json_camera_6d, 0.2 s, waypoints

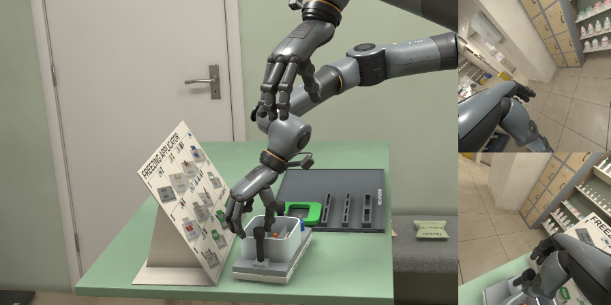R 52 163 1577, 6 95 29, -94 15 -29, 44, tips 17 15 124, 26 75 124, 6 76 125, -13 40 66. L 104 -82 1210, 7 95 30, 71 -25 66, 96, tips 17 13 122, 29 -106 123, 6 -107 125, -18 -107 121. Camera 748, -7 -95 -29
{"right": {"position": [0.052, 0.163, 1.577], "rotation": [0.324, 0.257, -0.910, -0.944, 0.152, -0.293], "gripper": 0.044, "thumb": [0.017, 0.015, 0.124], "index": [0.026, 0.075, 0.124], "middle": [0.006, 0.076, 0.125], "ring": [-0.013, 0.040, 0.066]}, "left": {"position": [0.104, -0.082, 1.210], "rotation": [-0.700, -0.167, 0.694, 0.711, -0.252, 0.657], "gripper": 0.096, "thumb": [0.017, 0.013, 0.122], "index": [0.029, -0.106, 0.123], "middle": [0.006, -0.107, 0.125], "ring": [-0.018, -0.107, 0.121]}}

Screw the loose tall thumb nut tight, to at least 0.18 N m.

{"right": {"position": [0.049, 0.166, 1.569], "rotation": [0.323, 0.257, -0.911, -0.944, 0.151, -0.292], "gripper": 0.030, "thumb": [0.018, 0.023, 0.123], "index": [0.026, 0.075, 0.124], "middle": [0.006, 0.076, 0.125], "ring": [-0.013, 0.041, 0.066]}, "left": {"position": [0.104, -0.082, 1.210], "rotation": [-0.702, -0.166, 0.692, 0.709, -0.253, 0.658], "gripper": 0.096, "thumb": [0.017, 0.013, 0.122], "index": [0.029, -0.106, 0.123], "middle": [0.006, -0.107, 0.125], "ring": [-0.018, -0.107, 0.121]}}
